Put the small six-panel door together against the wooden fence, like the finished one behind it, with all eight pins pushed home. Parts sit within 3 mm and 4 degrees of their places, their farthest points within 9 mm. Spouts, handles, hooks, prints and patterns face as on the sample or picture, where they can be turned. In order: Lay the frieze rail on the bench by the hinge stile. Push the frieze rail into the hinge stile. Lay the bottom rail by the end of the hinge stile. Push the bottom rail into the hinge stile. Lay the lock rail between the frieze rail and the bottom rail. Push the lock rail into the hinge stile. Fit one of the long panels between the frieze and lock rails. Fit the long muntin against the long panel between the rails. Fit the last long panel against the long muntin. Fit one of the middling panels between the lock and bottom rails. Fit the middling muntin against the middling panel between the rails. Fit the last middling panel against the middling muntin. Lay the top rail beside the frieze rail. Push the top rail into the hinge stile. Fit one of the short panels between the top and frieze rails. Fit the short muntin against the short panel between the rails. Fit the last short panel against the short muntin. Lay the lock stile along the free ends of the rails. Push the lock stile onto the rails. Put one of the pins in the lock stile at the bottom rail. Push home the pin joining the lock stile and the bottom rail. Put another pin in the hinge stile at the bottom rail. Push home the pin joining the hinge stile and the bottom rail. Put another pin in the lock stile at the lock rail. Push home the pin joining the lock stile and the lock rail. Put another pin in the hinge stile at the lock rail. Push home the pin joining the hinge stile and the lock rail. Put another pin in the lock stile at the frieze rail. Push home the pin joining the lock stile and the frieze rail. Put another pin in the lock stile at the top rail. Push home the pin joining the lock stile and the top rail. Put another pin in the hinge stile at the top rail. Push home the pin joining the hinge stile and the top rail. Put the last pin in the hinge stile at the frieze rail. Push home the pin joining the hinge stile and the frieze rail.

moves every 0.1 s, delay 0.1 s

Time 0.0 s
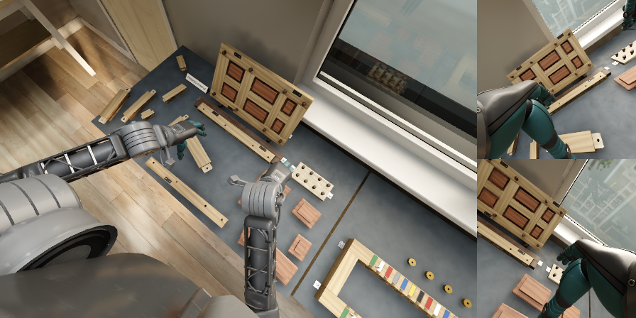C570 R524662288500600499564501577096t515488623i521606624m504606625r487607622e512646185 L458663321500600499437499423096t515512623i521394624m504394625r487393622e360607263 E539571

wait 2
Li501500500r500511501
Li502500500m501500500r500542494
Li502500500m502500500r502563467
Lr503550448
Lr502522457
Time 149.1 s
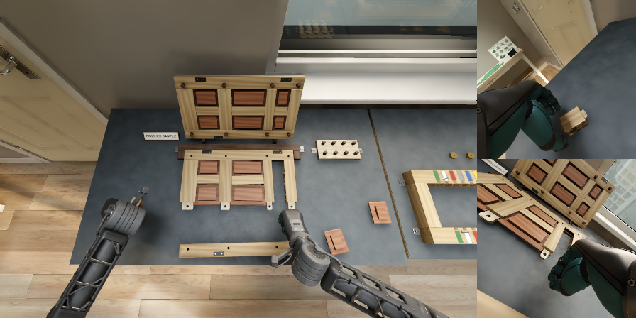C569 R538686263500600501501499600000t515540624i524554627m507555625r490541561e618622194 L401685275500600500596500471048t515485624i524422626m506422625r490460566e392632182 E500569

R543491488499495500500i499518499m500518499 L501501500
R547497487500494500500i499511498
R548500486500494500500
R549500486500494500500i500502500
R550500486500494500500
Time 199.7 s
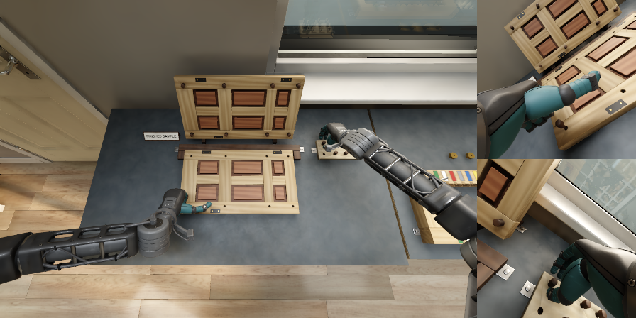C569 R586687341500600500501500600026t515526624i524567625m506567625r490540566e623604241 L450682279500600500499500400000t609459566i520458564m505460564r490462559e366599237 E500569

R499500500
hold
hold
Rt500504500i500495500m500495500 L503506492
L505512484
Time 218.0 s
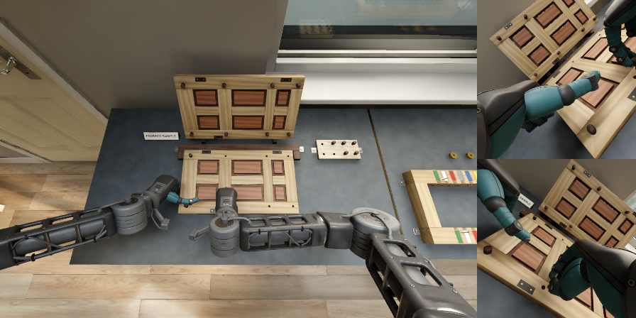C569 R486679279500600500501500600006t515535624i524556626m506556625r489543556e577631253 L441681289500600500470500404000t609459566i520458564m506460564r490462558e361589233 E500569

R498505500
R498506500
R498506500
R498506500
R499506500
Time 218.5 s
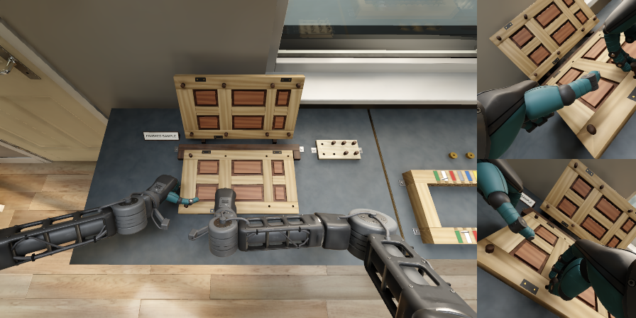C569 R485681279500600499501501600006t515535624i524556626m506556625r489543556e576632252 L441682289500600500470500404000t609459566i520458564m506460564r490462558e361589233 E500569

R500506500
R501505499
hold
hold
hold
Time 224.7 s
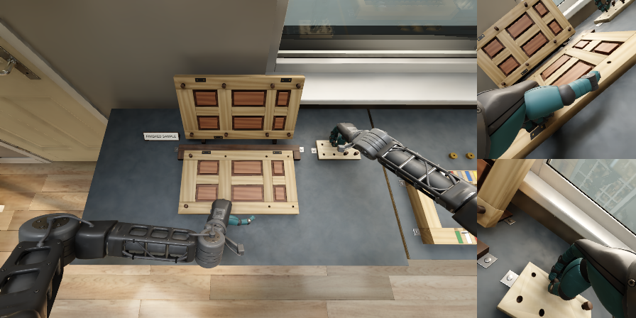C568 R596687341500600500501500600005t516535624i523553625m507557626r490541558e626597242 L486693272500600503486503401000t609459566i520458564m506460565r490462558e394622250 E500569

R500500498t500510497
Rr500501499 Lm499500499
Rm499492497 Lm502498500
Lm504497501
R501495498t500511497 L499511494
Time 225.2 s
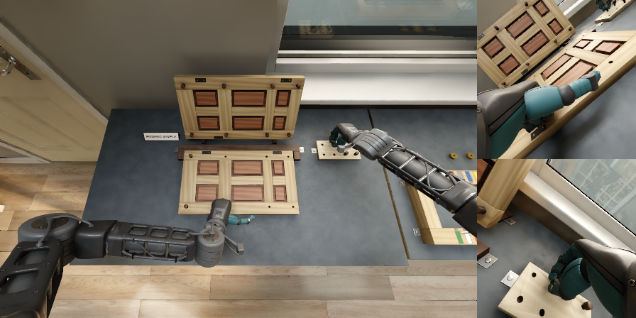C568 R596687341500600500501500600005t516535624i523553625m506557626r490543556e626597242 L486693273500600502486503401000t609459566i520458564m504460563r490462558e393622250 E500569

R500483498 L500511495m503497503
R495474498m500492496 L500511495
R484471497 L498511493m500500504
R470476495e501493503 L496512493m497502504
R456488493e495501509 L494512495m497503503
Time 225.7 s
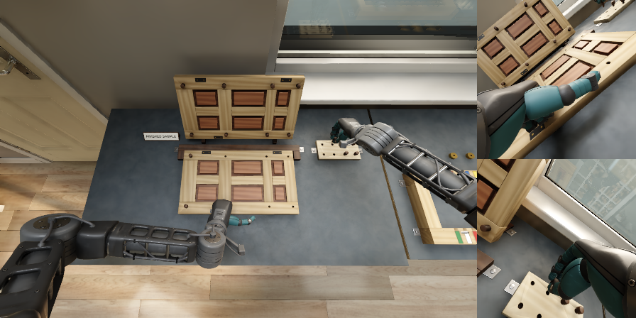C568 R591676341500600501501499600005t516535624i523553625m507557626r490543556e628594240 L487693272500600503486503401000t609459566i520458564m507458565r490462558e394623250 E500569

R448498492e489509513 L493512497m496503500
R445501491 L494512498m496501498
R445500492 L496512499m498499495
R445501492 L499511499m501497495
R446501491 L500511497m504496497
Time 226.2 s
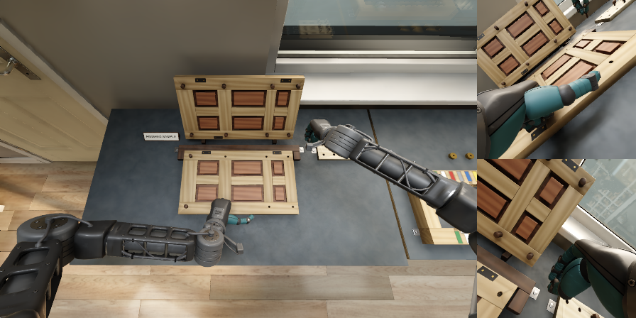C568 R563675337500600500501500600005t516535624i523553625m507557626r490543556e623598246 L486693273500600502486502401000t609459566i520458564m502461563r490462558e393622250 E500569

R446501491e477514519 L499511493m504495501
R446500491t499511496i500498499e474514520 L498509493m503496505
R446500492e471514520 L497507495m502498507
R446501491e468515519 L497504499m501500509
R446500493e466514518 L497500502m499501507
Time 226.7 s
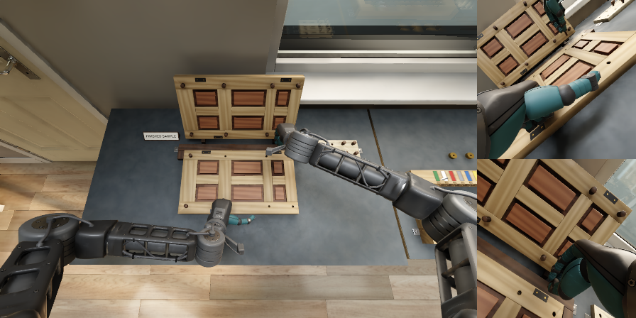C569 R534675334500600500501500600005t516535624i524553625m507557626r490543556e609606257 L487693272500600502486502401000t609459566i520458564m507457564r490462558e394622251 E500569

R445500493e463513518 L498493503m497502505
R446500493 L499480502m497504500
R447500493t498511497i499499500m499491496 L494474507m498503496
R446500493 L480478517500502500500m500500495e478477503
R447501494 L468485528500503500500m501499496
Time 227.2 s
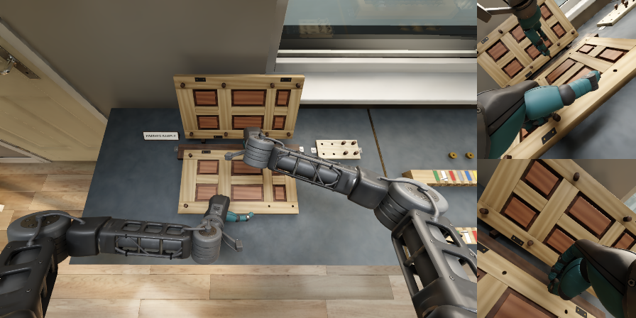C569 R505674330500600500501501600005t516535624i524553625m506557626r490543556e589613266 L484685275500600500486500401000t609459566i520458564m504461567r490462558e391620252 E500569

R451503495501500500500e459505509 L460492535499504500500m501499498
R462507494 L459498537499504500500
R476510496 L458500538500504500500
R488511498 L458500538500505500500
R496507500 L458500538500505500500e480473491
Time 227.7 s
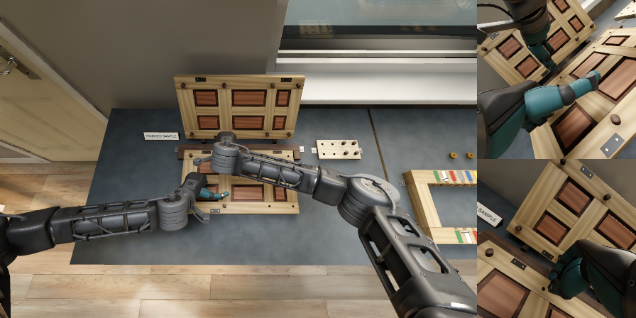C569 R485678328500600500501500600005t515536624i523553625m506557626r490543556e570617270 L463682294500600500478500402000t609459566i520458564m505460564r490462558e375604249 E500569

L460499537500504500500e484476493
R501501500 L462500534500503500500e488481494
L468500528500503500500e492486496
L476500521500503500500e495490498
L485500514
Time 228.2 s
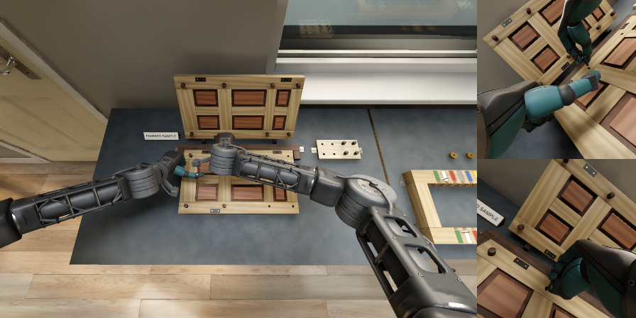C569 R484679327500600500501500600005t515536624i523553625m506557626r490543556e569618269 L443681312500600500471499404000t609459566i520458564m505460564r490462558e367592245 E500569

L493501506
hold
hold
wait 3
R500500501 L501500500
L501500500
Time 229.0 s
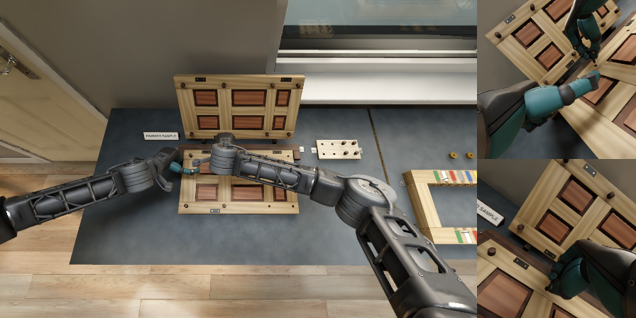C569 R484679328500600500501500600005t515536624i523553625m506557626r490543556e569618269 L441681314500600500471500404000t609459566i520458564m505460564r490462558e367591245 E500569

R500500501
hold
hold
R501502500
R501505500
R501506500
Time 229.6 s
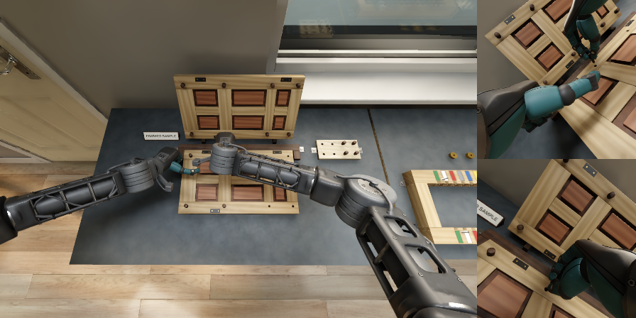C569 R484679328500600500501500600005t515536624i523553625m506557626r490543556e569618269 L441681314500600500470500404000t609459566i520458564m505460564r490462558e367591245 E500569

R500506499
R500505500
R501505500
R501505500
R501506499
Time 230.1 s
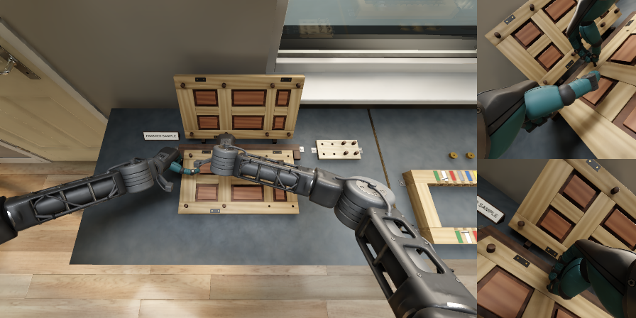C569 R485682328500600500501500600005t515536624i523553625m506557626r490543556e569619268 L441681314500600500470500404000t609459566i520458564m505460564r490462558e367591245 E500569

R500505499
hold
hold
R500501499t498508497m500493496
R500500500t499503499i500499500m500498499
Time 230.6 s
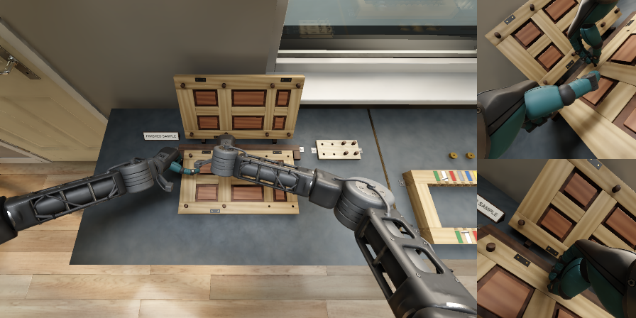C569 R485683328500600500501500600005t515536624i523553625m506557626r490543556e568619268 L441681314500600500471500404000t609459566i520458564m505460564r490462558e367591245 E500569

Rt500499500i500501500m500501500
Rt500497500i500503500m500503500
R500500500t500495500i500506500m500505500
R500498500t500490500i500514500m500510500r500498504 L502500501
R503488500t500493500i500511500m500507500r500499505 L510500503500499500500
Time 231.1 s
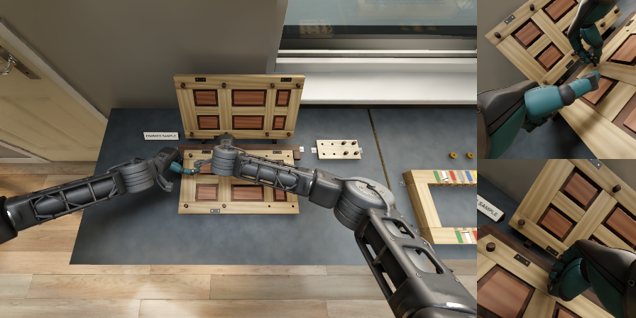C569 R485683328500600500501500600011t515532624i523556625m506561626r490543556e568619268 L441681314500600500470500404000t609459566i520458564m505460564r490462558e367591245 E500569

R509479500t500497500r500499505e512491505 L520500506500498500500
R526483501r500499505e526490502 L530500510500497500500
R543493502r500499505e539493495 L538500512500496500500
R553499501e546494490 L544501513500495500500
R555500501e546493487 L545501514501495500500
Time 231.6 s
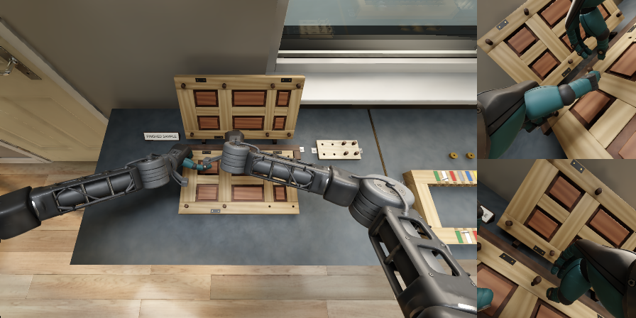C569 R495677328500600501501499600026t515526624i523567625m506568626r490540564e579616268 L453682318500600499474499403000t609459566i520458564m505460564r490462558e374596253 E500569

R555500501e545491485 L545500514501495500500
R554501501499500500500e543489483 L544500514500495500500
R555501501e541486482 L540500513500495500500
R555500502 L534499511500496500500
R554500502 L526500508
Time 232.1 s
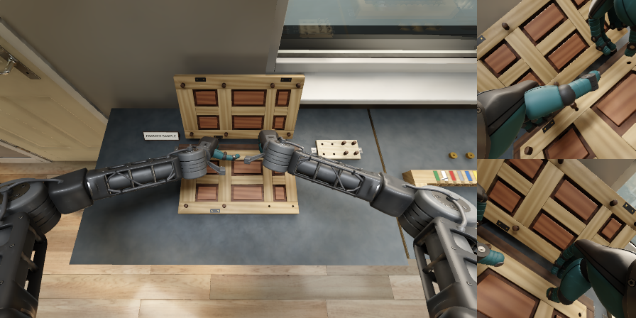C569 R525676328500600500501500600026t515526624i523567625m506568626r490540566e603610260 L476682325500600500484500401000t609459566i520458564m505460564r490462558e392604266 E500569

R554501501 L518500505501498500500
R554500501 L509500503
R554500501e529480478 L503500501
R554500502e526479479
R555500502e523480479
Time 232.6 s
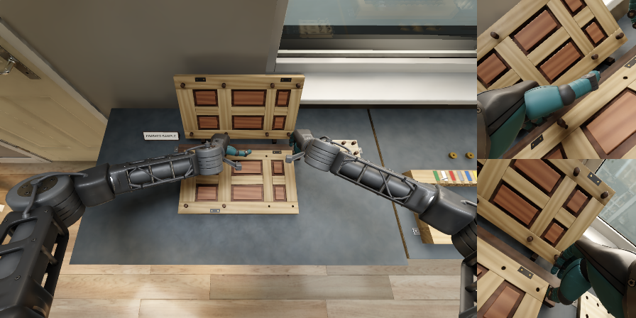C569 R554676329500600500501500600026t515526624i523567625m506568626r490540566e620601247 L485682328500600500487500401000t609459566i520458564m505460564r490462558e400607269 E500569

R555501501e520481479
R555501501
R555500502
R555500502
R554500501
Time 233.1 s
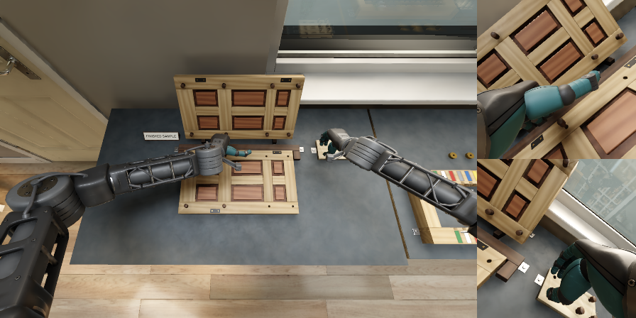C569 R584677330500600500501500600026t515526624i523567625m506568626r490540566e631592236 L485682328500600500487500401000t609459566i520458564m505460564r490462558e400607269 E500569

R551503501
R538514501
R523524501
R508526500
R502520500
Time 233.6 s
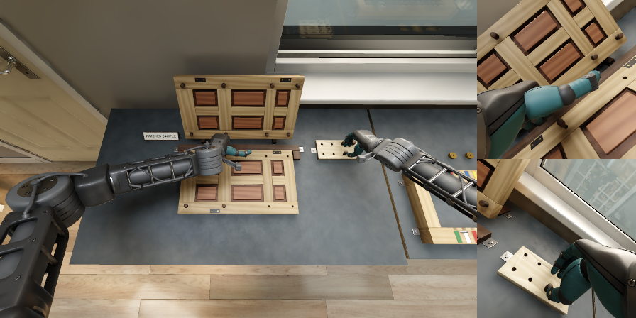C569 R606682330500600500501500600026t515526624i523567625m506568626r490540566e633589231 L485682327500600500487500401000t609459566i520458564m505460564r490462558e400607269 E500569

R500511500
hold
hold
hold
Rt500505500i500496500m500494500 L504506491
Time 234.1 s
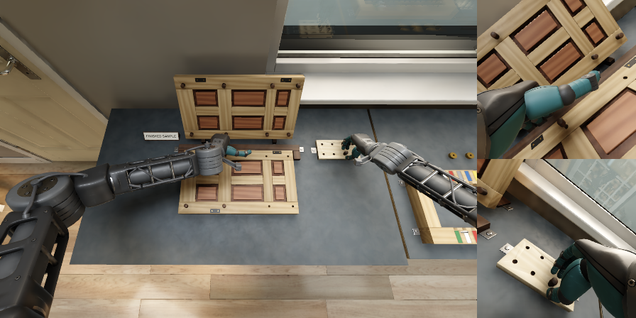C569 R607687330500600500501500600026t515526624i523567625m506568626r490540566e632591233 L485682328500600500487500401000t609459566i520458564m505460564r490462558e400607269 E500569

L508512484e504506499
Rt500505500i500496500m500494500 L508516485
Rt500504500i500496500m500494499 L503515492
Rt500504500i500496500m500494500 L499513496
Rt500505500i500496500m500495500 L498511497
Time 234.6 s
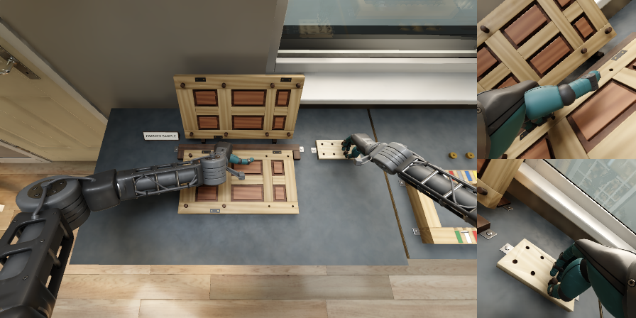C569 R607687330500600500501500600013t515533625i523561625m506559625r490540566e632591233 L487688322500600500487500401000t609459566i520458564m505460564r490462558e402610268 E500569

Rt500505500i500495500m500495500 L498511497
Rt499500500i500495500m500494500 L498515495m500499500
Rt500504498i500499499m500498498 L498518495498500500500
Rt501510497i499498499m500498498r500500498 L497520495m500498501
Rt501515495i499497498m500498497r500500497 L497518494m500498502
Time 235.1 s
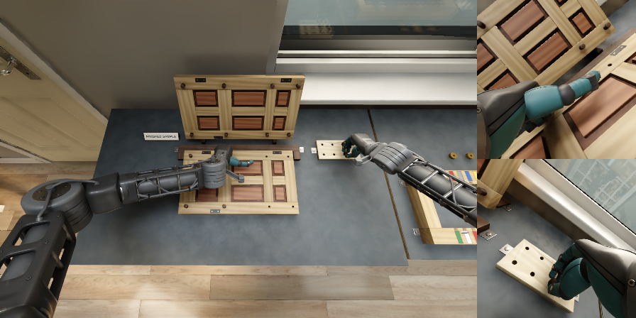C569 R607687330500600500501500600007t515534625i524558625m506554625r490540566e632591232 L487692322500600502487502401000t609459566i520458564m505460563r490462558e402612267 E500569

Rt501512496i499495498m500496498r500500497 L497516493m500498503
Ri499493498m499495498r500500497 L497515493m500498504
Rr500500497 Lm500499504
Rr500500497 Lm500500505
Lm500501504
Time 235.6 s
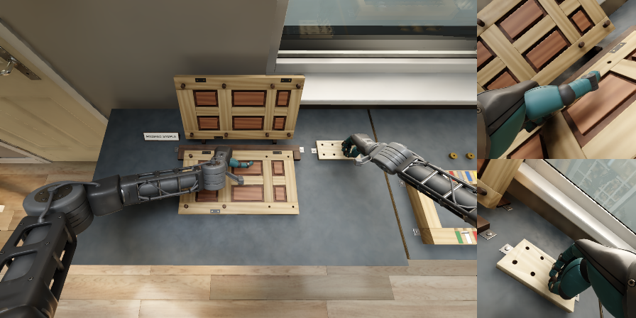C568 R607687330500600500501500600003t516537624i524559626m506552624r490540561e632591232 L487693321500600503487503401000t609459566i520458564m506459564r490462558e402613266 E500569

Rt500508498m501500500r500501497 Lm499501503
Rt500506499m501501501 Lm499500501
R500500498r500501498 Lm499498499
R500500497t500507498r500501499 Lm500496498
Rr500501499 Lm501496498
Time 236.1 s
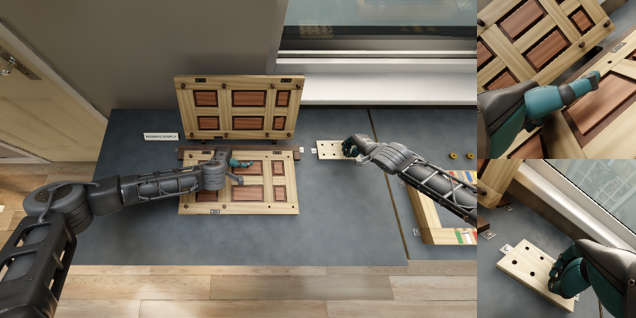C568 R607687330500600500501500600004t515537624i524559626m506552624r490542557e632591232 L487693322500600503487503401000t609459566i520458564m505460564r490462558e402613266 E500569

Lm501496499
Rt501508497r500501499 Lm501499500
Ri498493497 Lm501501502
R500494498i498492497 L498515493m501503504
R500483498 L500515493m500503504
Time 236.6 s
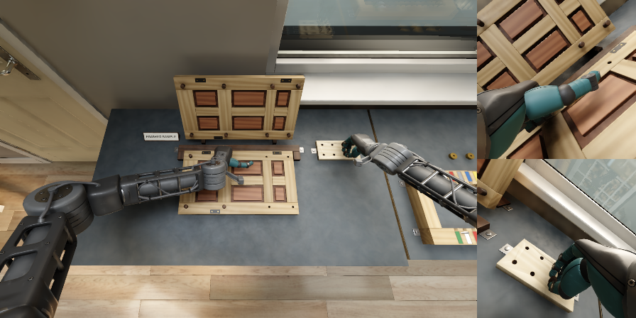C568 R607687330500600500501500600004t516537624i524559626m506552625r490543556e632591232 L487693322500600503487503401000t609459566i520458564m506458563r490462558e402613266 E500569

R495475495e507484493 L500514492m499503505
R488472489t500509497 L498514490m497501505
R478478481 L497514490m497498503
R466490474 L495515491m497495500
R458498470 L495515493m499495499
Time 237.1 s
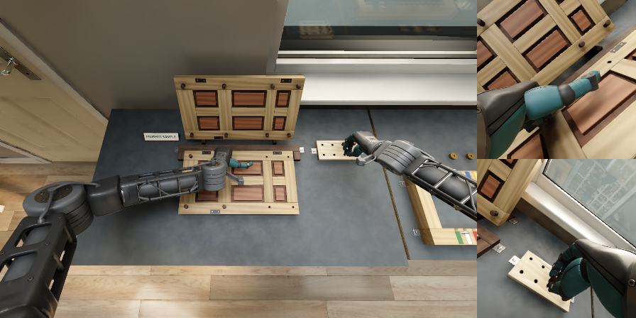C568 R599675325500600501501499600004t515537624i524559626m506552625r490543556e635585228 L487693321500600503487503401000t609459566i520458564m504462567r490462558e402613266 E500569

R457501469t501510497i498491497 L495515496m501496498e502500501
R457501469 L497515497m503497497
R457501470 L499515497m503499498
R456501470t501509497 Lm504501500
R457501469 L497514492m503503504
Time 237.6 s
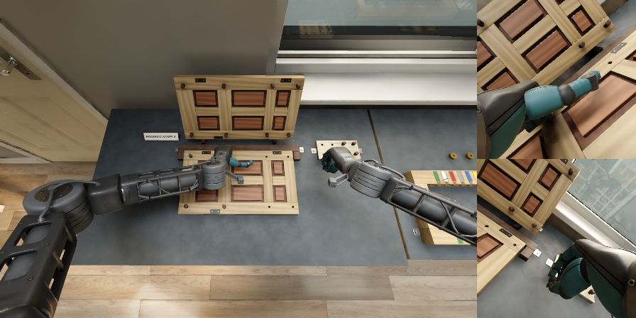C568 R576675310501600501501499600003t516538624i524560626m506552625r490543556e635587226 L487693322500600503487503401000t609459566i520458564m506458561r490462558e403613266 E500569

R457500469e493513508 L497512492m502502506
R456501469e492515511 L497508494m499501507
R456501470 L498504497m496500507
R456501471 L498500500m496498505
R457500471 L500492502m497496502
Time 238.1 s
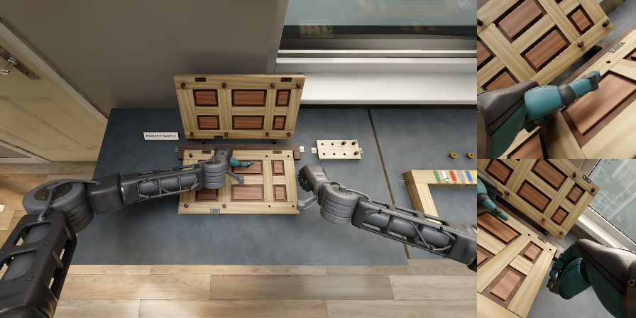C569 R552674294500600500501500600003t516538624i524560626m506552625r490543556e631595231 L487693321500600501487501401000t609459566i520458564m505462568r490462558e403612267 E500569

R457500471 L500481502m498496497
R459501473 L499474493499501500500m500499495e490488502
R463503476 L496477477500503500500m501501496e483488498
R471506480 L495485462500506500500m502502498
R481510486 L494493452500507500500
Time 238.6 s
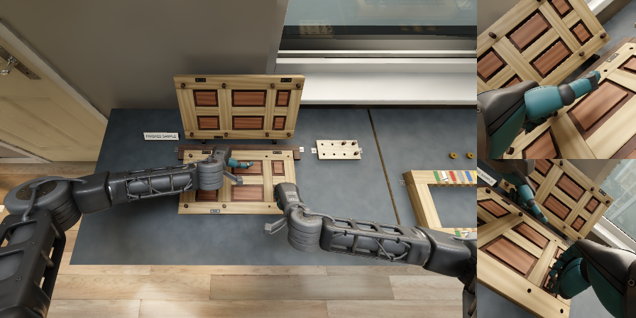C569 R531675280500600500501500600003t516538624i524560626m506552625r490543556e621610237 L486683316500600501484501401000t609459566i520458564m504458564r490462558e398608267 E500569

R490510493 L495499450499507500500
L495500454499507500500e483500486
L496500462500506500500e487498489
L497500472500504500500
L498501482
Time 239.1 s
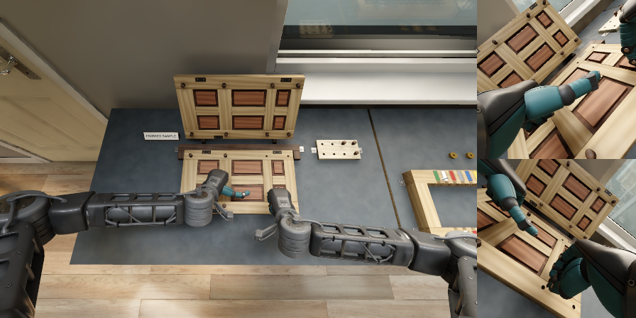C569 R527678278500600500501500600003t516538624i524560626m506552625r490543556e616616238 L483682292500600500472500404000t609459566i520458564m505459564r490462558e388608260 E500569

hold
hold
R500500500 L500500501
L500500500500501500500
hold
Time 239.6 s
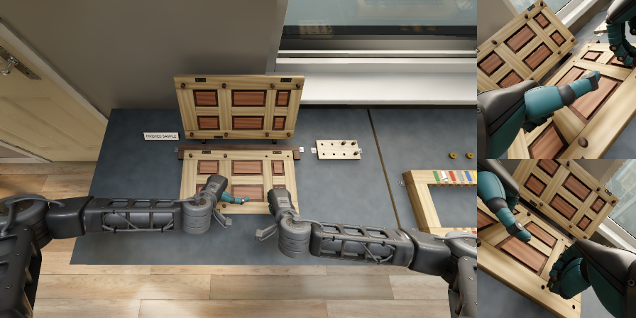C569 R527678278500600500501500600003t516538624i524560626m506552625r490543556e616616238 L483682289500600500471500404000t609459566i520458564m505459564r490462558e387609258 E500569

hold
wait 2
R500501501
hold
R500500501
hold
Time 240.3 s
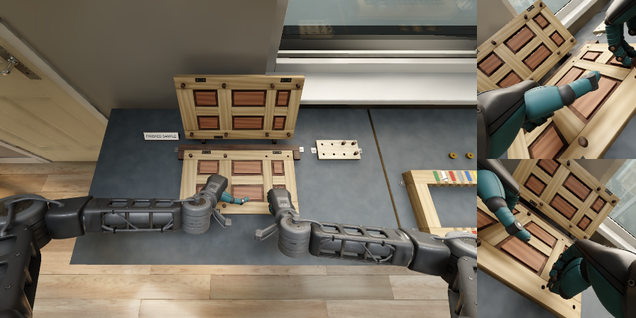C569 R527679278500600500501500600003t516538624i524560626m506552625r490543556e616616238 L483682289500600500470500405000t609459566i520458564m505459564r490462558e387608258 E500569

hold
R499502500
R499505500
R498506500
R499506500
R499506500e499500503
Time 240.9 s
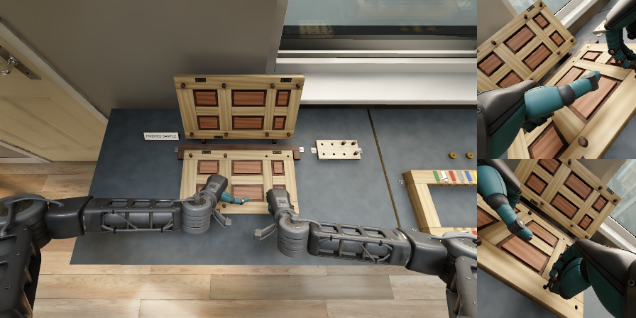C569 R527680278500600500501500600003t516538624i524560626m506552625r490543556e616616238 L483682289500600500470500405000t609459566i520458564m505459564r490462558e387608258 E500569

R499506500
R500506500
R500506499
Ri498490496m500501500
hold
